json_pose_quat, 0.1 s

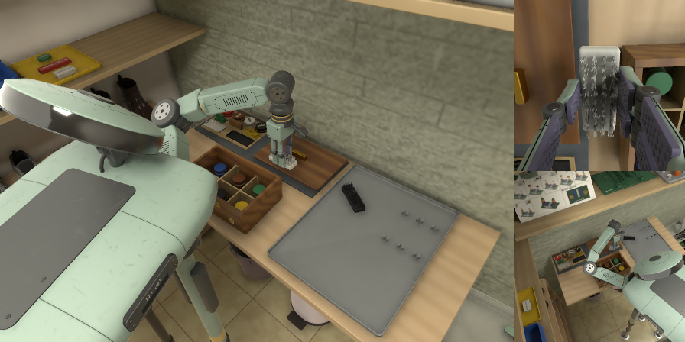R 595 -157 145, 0 -1 -100, -95 31 0, 35. Base. Camera -162 -470 864, 64 35 -69, 41 -91 -8
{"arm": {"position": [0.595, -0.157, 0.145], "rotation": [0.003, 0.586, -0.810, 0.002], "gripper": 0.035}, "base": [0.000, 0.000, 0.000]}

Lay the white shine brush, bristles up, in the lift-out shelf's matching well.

{"arm": {"position": [0.623, -0.109, 0.145], "rotation": [0.000, 0.587, -0.810, 0.000], "gripper": 0.025}}
